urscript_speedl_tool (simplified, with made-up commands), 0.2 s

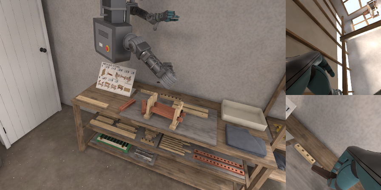R 261 752 1490, 1 100 -2, 16 2 99, 3, tips 16 35 124, 16 61 125, 7 45 62, -10 43 56. L 275 180 1427, 99 0 -13, 11 47 87, 22, tips 16 -21 124, 15 -72 125, 7 -43 74, -10 -40 66. Base. Camera 1811, 5 52 85, 100 -9 0

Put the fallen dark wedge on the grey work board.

right: speedl(in_tool([-0.051, 0.065, 0.204, 0.12, -0.04, 0.43]), a=5)
right: rq_move(255)
right: set_thumb([0.000, 0.000, 0.000])
right: set_index([0.000, 0.000, 0.000])
right: set_middle([0.000, 0.000, 0.000])
right: set_ring([0.000, 0.000, 0.000])
left: speedl(in_tool([0.000, 0.000, 0.000, 0.00, 0.00, 0.00]), a=5)
left: rq_move(197)
left: set_thumb([0.000, 0.000, 0.000])
left: set_index([0.000, 0.000, 0.000])
left: set_middle([0.000, 0.000, 0.000])
left: set_ring([0.000, 0.000, 0.000])
set_base([0.000, 0.000, 0.00])
